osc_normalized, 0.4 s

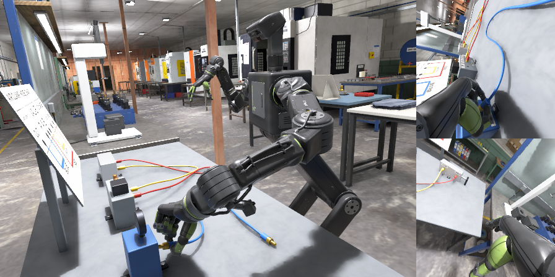R 288 -421 255, 0 0 -100, 100 0 0, 96, tips 15 -12 123, 21 106 124, 4 106 125, -13 107 122, -28 104 102. L 508 566 35, 50 11 -86, -24 97 -1, 3, tips 19 -33 106, 19 -57 107, 6 -45 62, -10 -43 55, -22 -42 50. Base. Camera 473 1101 420, -13 -96 -25, -99 15 -7

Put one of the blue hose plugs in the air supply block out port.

[0.000, 0.000, 0.000, 0.000, 0.000, 0.000, -1.00, 0.000, 0.000, 0.000, 0.000, 0.000, 0.000, 0.000, 0.000, 0.000, 0.000, 0.000, 0.000, 0.000, 0.000, 0.000, 0.028, 0.005, 0.003, 0.000, 0.000, 0.000, 1.00, 0.000, 0.000, 0.000, 0.000, 0.000, 0.000, 0.000, 0.000, 0.000, 0.000, 0.000, 0.000, 0.000, 0.000, 0.000, 0.000, 0.000, 0.000]
